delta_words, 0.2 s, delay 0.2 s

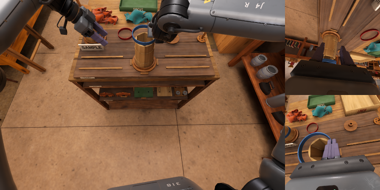R 67 372 463, -1 67 74, 100 0 2, 3. L -182 384 438, 53 85 8, -14 0 99, 50. Base. Camera 1454, 0 93 36, 100 0 0

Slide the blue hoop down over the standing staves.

R left 42 away 1 ccw 4 close 3 L right 0 B500500465
